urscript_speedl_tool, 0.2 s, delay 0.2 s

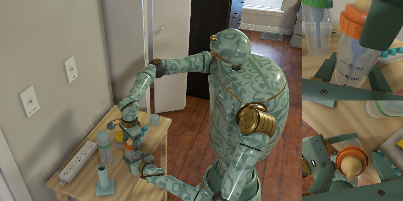R -116 925 943, -3 100 1, -58 -2 81, 71. L -122 1010 949, -55 25 80, 82 0 57, 56. Base. Camera 1066, -2 59 81, 100 3 0

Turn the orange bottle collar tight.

speedl(in_tool([-0.003, 0.000, -0.003, -0.03, 0.01, -2.08]), a=5) # right
rq_move(91) # right
speedl(in_tool([0.000, 0.000, 0.000, 0.00, 0.00, 0.00]), a=5) # left
rq_move(133) # left
set_base([0.000, 0.000, 0.00])
